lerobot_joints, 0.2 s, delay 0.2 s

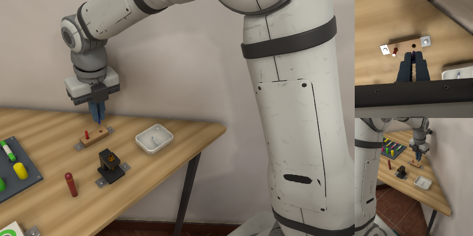R joints -17 25 102 0 53 13, 558 155 76, 0 0 -100, 7 -100 0, 6. Torso joints 373. Camera 77 282 523, 57 -46 -68, -55 -83 10
{"j1.pos": -17.3, "j2.pos": 24.7, "j3.pos": 102.2, "j4.pos": 0.0, "j5.pos": 52.9, "j6.pos": 13.3, "grip.pos": 5, "t1.pos": 373.2}

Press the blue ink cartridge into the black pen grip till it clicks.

{"j1.pos": -20.4, "j2.pos": 15.0, "j3.pos": 108.0, "j4.pos": 0.0, "j5.pos": 56.8, "j6.pos": 16.4, "grip.pos": 0, "t1.pos": 373.1}
